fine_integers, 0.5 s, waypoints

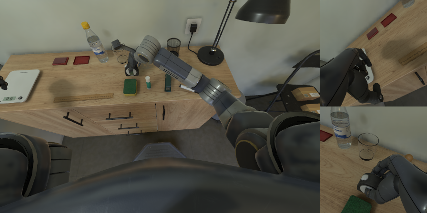R 550 118 83, -2 43 -90, 100 4 0, 27, tips 16 25 124, 20 66 125, 4 66 125, -13 65 122, -28 62 109. L 371 593 146, 0 0 -100, -100 0 0, 28, tips 16 -17 107, 16 -77 107, 6 -44 74, -9 -40 66, -21 -39 59. Camera 94 -2 535, 43 -3 -90, -8 -100 0
55016,11831,8329,-19282,-20095,-4407,2671,1600,2452,12411,2039,6647,12544,382,6599,12496,-1299,6469,12235,-2762,6242,10925,37051,59279,14586,-22182,22214,19,2825,1625,-1713,10683,1604,-7699,10729,603,-4376,7387,-943,-3993,6567,-2111,-3871,5921

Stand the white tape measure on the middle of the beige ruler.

47085,29181,10571,-18962,-20326,-4413,1214,1497,4552,11811,2015,5435,12216,413,6034,12301,-1200,5969,12035,-2753,6325,10927,37043,59292,14564,-22183,22215,18,2840,1543,-1656,10641,1568,-7745,10725,605,-4376,7374,-944,-3996,6582,-2082,-3871,5872
